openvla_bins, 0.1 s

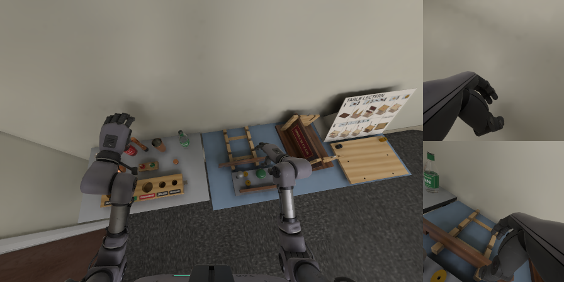R 256 82 742, -17 37 91, -20 -92 34, 69, tips 15 6 124, 25 91 126, 5 88 125, -14 88 122, -37 90 108. L -316 -59 546, -17 -46 87, -30 87 40, 36, tips 15 -22 124, 23 -72 125, 5 -72 125, -13 -72 122, -34 -73 109. Base. Head 0 67. Camera 865, 0 -39 -92

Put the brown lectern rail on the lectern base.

118 131 135 124 118 131 134 128 131 128 128 125 128 128 125 128 128 125 128 128 125 128 128 128 128 128 128 128 96 128 128 128 128 128 128 128 128 128 128 128 128 128 128 128 128 128 128 128 128
